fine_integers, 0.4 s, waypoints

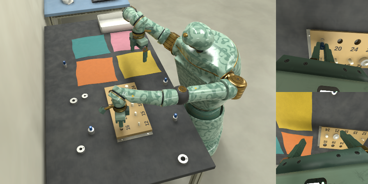R 421 -220 234, 0 0 -100, 0 100 0, 110. L 700 27 76, 0 0 -100, -49 -87 0, 14. Base. Camera 1055 689 1078, -40 -57 -72, -82 57 0
42130,-21991,23420,2,-31399,0,11000,70027,2712,7587,-30364,7984,50,1356,0,0,0

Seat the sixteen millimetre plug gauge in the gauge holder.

42112,-22001,23440,2,-31408,1,11000,69863,2826,6987,-30361,7983,50,0,2,0,0
